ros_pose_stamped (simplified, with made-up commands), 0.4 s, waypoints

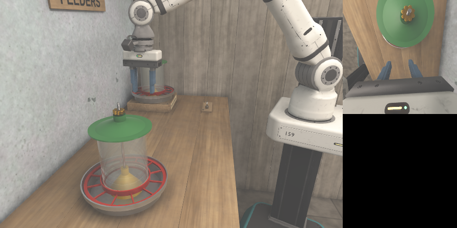R 454 -459 1086, 1 -2 -100, 31 -95 2, 47. Base. Camera 1032 21 1296, -78 -51 -37, -54 84 -1
pose: {position: {x: 0.4537, y: -0.4594, z: 1.0863}, orientation: {x: 0.988, y: 0.156, z: 0.002, w: 0.011}}
gripper: {position: 0.0473}
base: {forward: 0.0000, left: 0.0000, turn_left: 0.000}

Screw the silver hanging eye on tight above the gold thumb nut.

pose: {position: {x: 0.3020, y: -0.4715, z: 1.0432}, orientation: {x: 0.983, y: 0.182, z: -0.001, w: 0.012}}
base: {forward: 0.0001, left: 0.0000, turn_left: 0.000}
